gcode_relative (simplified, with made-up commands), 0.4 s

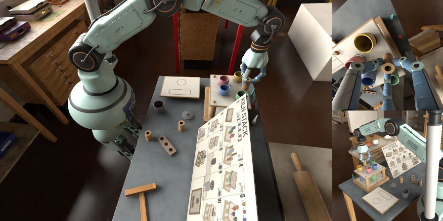R 646 80 190, 0 0 -100, 49 -87 0, 24, tips 0 -20 146, 18 10 146, -17 10 147. Base. Camera 438 -554 705, -18 62 -76, 98 18 -9

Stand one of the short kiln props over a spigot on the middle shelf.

G91 G1 X0.1 Y0.4 Z-9.8 A0.0 B0.0 C0.0 S8.7
